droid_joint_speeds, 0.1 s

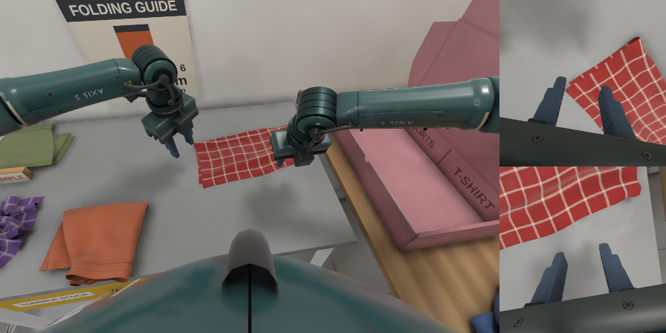R joints 89 33 -105 106 -115 68 -110, 490 -96 882, 34 5 -94, 18 -98 1, 40. L joints 81 36 -88 89 -102 84 -70, 523 166 896, 9 0 -100, 82 -56 7, 40. Torso joints 390. Base. Head 0 50. Camera 106 0 1313, 64 0 -76, 0 -100 0

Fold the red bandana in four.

[0.00, 0.01, 0.00, 0.00, 0.00, -0.01, -0.01, 0.64, 0.00, -0.01, 0.00, 0.00, 0.00, 0.00, 0.01, 0.63, 0.000, 0.008, 0.021, -0.12, 0.00, 0.00]
